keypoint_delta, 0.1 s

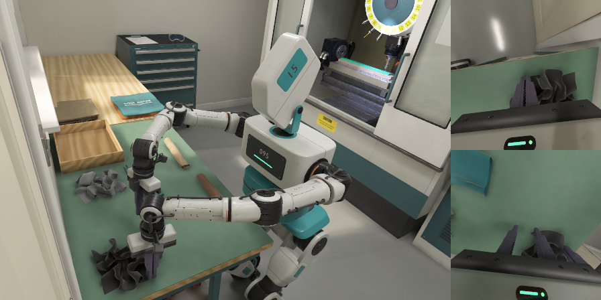R -221 765 799, -3 100 -8, 71 -4 -70, 43. L -158 824 611, -5 100 -3, -87 -6 -50, 3. Base. Camera 837, 4 51 86, 100 -8 0

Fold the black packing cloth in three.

R500502493500499500501500502 L502498497502500504494500500 B500500500
